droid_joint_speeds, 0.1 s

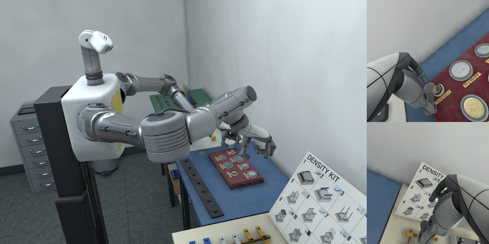R joints 84 76 -75 109 -111 68 -116, 621 -265 293, 0 0 -100, 99 -11 0, 30, tips 14 19 122, 16 83 123, 7 47 80, -11 43 71. L joints 50 62 -78 114 23 -61 87, 639 250 66, 3 -1 -100, -100 -4 -3, 13, tips 16 -30 122, 18 -71 124, 7 -49 68, -11 -47 60. Torso joints 776. Base. Camera 335 -1167 851, 4 91 -40, 100 -7 -6

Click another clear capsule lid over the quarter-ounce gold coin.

[0.00, 0.00, 0.00, 0.00, 0.00, 0.00, 0.00, 0.71, 0.000, 0.000, 0.000, 0.000, 0.000, 0.000, 0.000, 0.000, 0.000, 0.000, 0.000, 0.000, 0.00, 0.00, 0.00, 0.00, 0.00, 0.00, 0.00, 1.00, 0.000, 0.000, 0.000, 0.000, 0.000, 0.000, 0.000, 0.000, 0.000, 0.000, 0.000, 0.000, 0.000, 0.000, 0.000, 0.00]
